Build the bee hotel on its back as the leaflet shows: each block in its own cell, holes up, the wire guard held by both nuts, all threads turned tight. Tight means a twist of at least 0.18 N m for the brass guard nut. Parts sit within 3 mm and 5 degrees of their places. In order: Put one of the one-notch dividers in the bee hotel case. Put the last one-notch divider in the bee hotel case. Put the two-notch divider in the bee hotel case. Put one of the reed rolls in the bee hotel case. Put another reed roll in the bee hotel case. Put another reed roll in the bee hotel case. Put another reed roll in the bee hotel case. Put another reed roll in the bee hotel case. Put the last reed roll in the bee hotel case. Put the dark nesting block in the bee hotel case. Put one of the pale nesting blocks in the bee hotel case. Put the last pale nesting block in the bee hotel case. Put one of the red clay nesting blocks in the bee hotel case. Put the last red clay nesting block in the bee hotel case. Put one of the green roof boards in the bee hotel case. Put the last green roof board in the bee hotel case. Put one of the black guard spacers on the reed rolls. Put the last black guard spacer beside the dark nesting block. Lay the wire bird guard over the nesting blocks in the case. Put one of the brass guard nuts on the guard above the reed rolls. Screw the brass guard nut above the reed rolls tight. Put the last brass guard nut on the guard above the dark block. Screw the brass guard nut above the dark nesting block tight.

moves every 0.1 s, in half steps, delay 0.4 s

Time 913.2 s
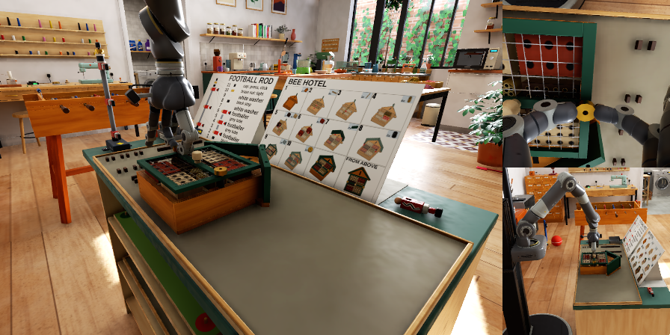C522 R457552408500600500436500577018t500477657i530612667m500519659r470615666e459408344

R500500500500426500500t500497500m500503500r500502499
R500500500500396500500r500501500
R500500498500388498500
R500500498500390498500t500500499m500501499
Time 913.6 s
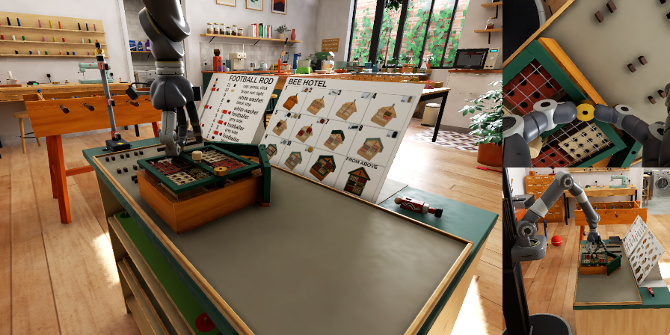C522 R457552409500600501502499600019t500476657i530609669m500519660r470610668e453407345

R498500498498392500500t500501500i500502499r500503498
R500500498498394500500i500508494m500502500r500507495
R502502500500394500500t500500501i500509493r500508494
R500502500500412500500i500510491m500496501r500509492
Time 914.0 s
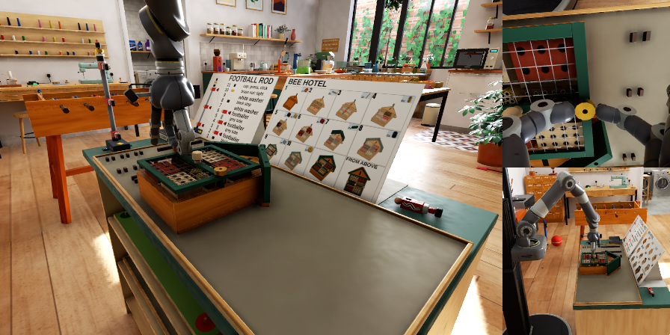C522 R457552409500600501437499577025t500474657i530611668m500522660r470613667e459408343

R500500500500456500500m500496501
R500500500500506500500
R500500500500560500500t500502500m500499500
R500500500500596500500t500505498i500503497m500494496r500496503
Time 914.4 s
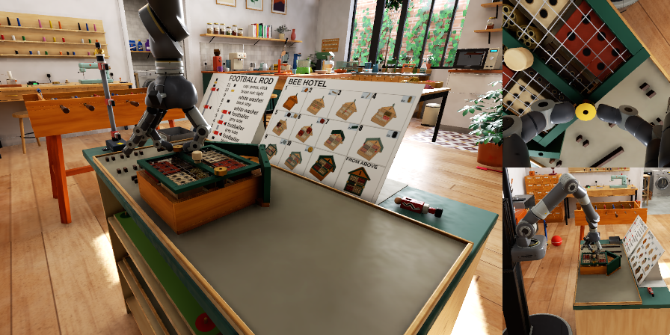C522 R457552408500600500401500515026t500474657i530615665m500523659r470617664e467411341

R500498502500606500500t500509497i500499500m500488494r500493506
R500498502500606500500t500509496i500496503m500486493r500493506
R502498500500608500500i500495504r500492506
R502498500500610500500t500510496i500496503m500486493r500492506
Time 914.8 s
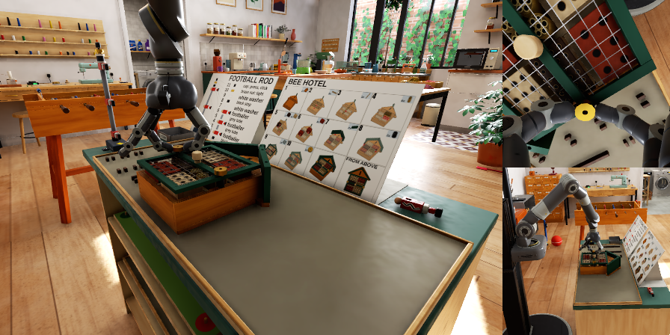C522 R456552408500600500400500496023t500474658i530619662m500520660r470624657e467411341

R502498502500610500500r500492506
R502498502500600500500i500498501r500492505
R500498502502558500500i500498501r500492505
Rr500492505
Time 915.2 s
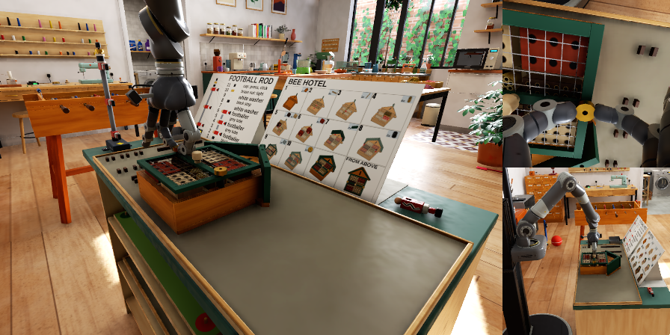C522 R457552408500600500437500578019t500476657i530611668m500519659r470617663e459408344

R500498500500500500500i500496502r500492505
Ri500495503r500493504
Rt500507497i500497502m500490496r500497501
Rt500502499i500502499m500497499r500503498
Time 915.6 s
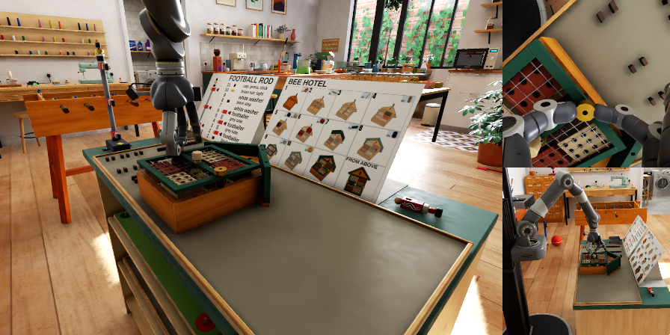C522 R457552409500600500501500600019t500477658i530608670m500519659r470607670e452407346

R500498500500488500500t500499500i500504498m500501500r500505497
R500498500500446500500t500498500i500503498m500502500e525504492
R500500500500406500500t500497499m500503499
R502500500500390500500
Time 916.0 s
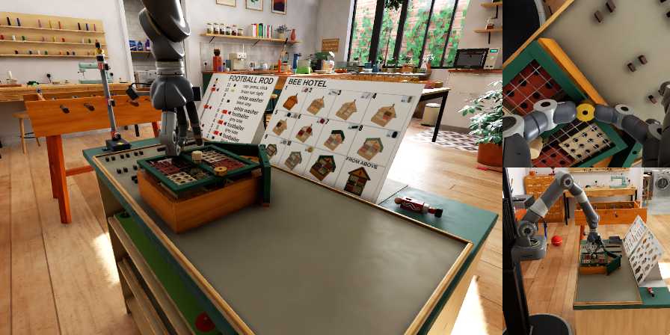C522 R457552409500600500502500600019t500477658i530604672m500519660r470599675e452407346

R498500498500388500500t500498500
R498500498498390500500t500499500i500502499m500501500r500502499
R500502498500394498500t500501500i500509494r500511493
R500502498500396498500i500512491m500501501r500515490
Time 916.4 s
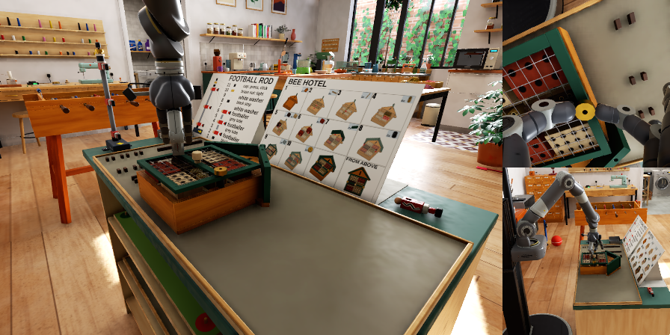C522 R457552409500600501473499596023t500475658i530607671m500521660r470603672e457407344

R500500498500400500500t500504501i500514489m500498501r500518486
R500498500500436500500t500505501m500496501
R500500500500484500500m500495500
R498500500500540500500t500504500m500499500
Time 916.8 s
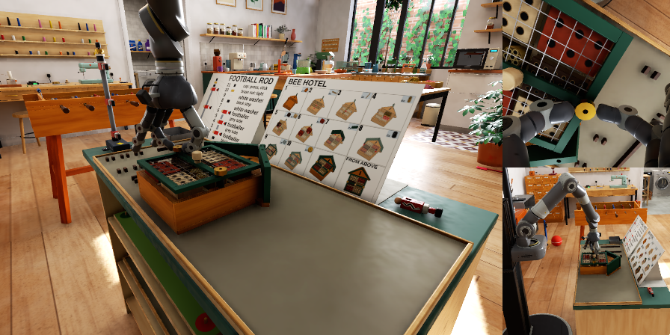C522 R457552408500600501405500533027t500473657i530611668m500523659r470606670e465410342

R500500500500586500500t500502498i500502498m500495497r500500501
R500500500500604500500t500505496i500498502m500490494r500497503
R500500502500606500500t500508495i500493505m500484492r500493506
R500500502500608500500i500491507m500486493r500493506
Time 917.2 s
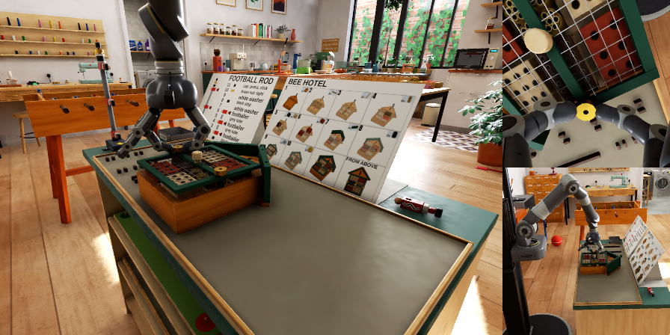C522 R457552408500600501401500485022t500476658i530622660m500521661r470623658e469412340

R500498502500610500500t500509496i500492506m500486493r500492506
R502498502500610500500i500496503r500492506
R502498502502610500500t500508496m500487494
R502498502502576500500t500504499m500494498r500501500
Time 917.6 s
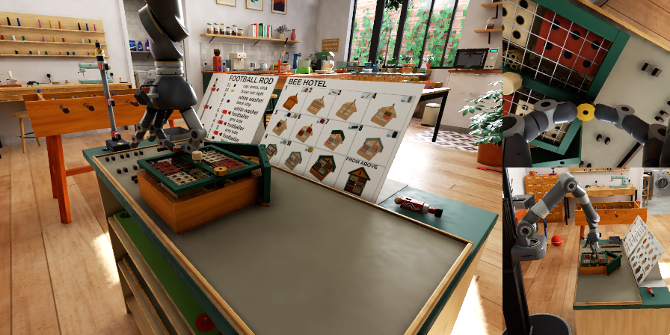C522 R457552408500600500417500556019t500477657i530619662m500519659r470621660e462409343

Rt500499500i500502499m500500501r500505496
R500498500500470500500t500498500m500502500
R498500500500418500500t500497499m500503499r500503497
R500500500498392500500r500501499
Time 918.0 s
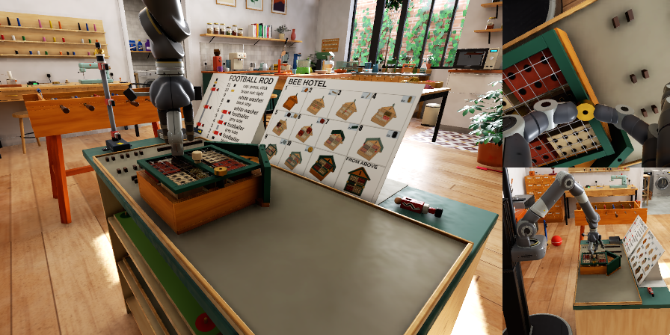C522 R457552408500600500488500599018t500477657i530609670m500519659r470612667e454407345

R502500500498388500500r500501499
R500502498500388500500
R498502498500392500500t500501500i500505496m500501500
R500500498500394500500i500509493m500502501r500514489
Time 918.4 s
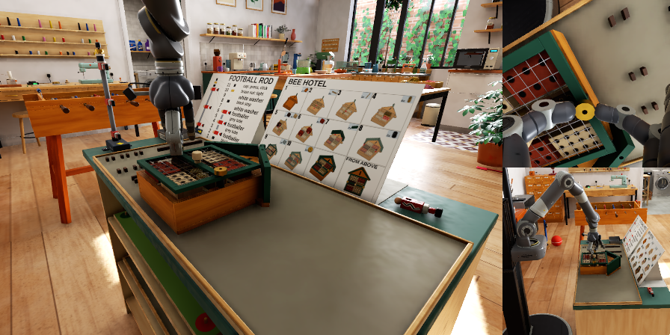C522 R456552409500600501472499596023t500474658i530610669m500521660r470613667e455407344

R500500498500394500500i500510492
R500500498500420500500t500505501i500511491m500496501r500513489e529512489
R500500500500464500500i500507494
R500500500500518500500t500505501m500495500
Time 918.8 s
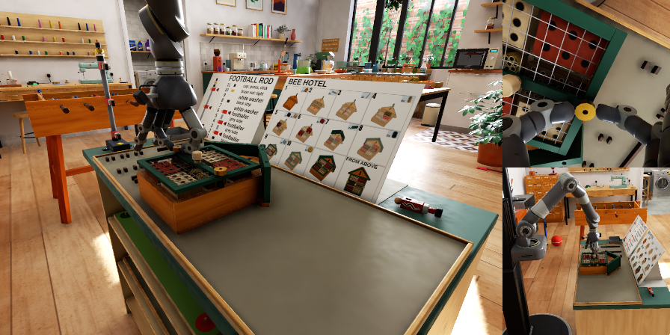C522 R456552408500600500409500540025t500473657i530611668m500522659r470610669e464410342

R500500500500570500500t500500499m500498499
R498500500500600500500t500503497i500497502m500492495r500501499
R498500502500606500500t500507496i500493506m500486493r500497503
R500500502500608500500t500509495i500493506m500485492r500493505
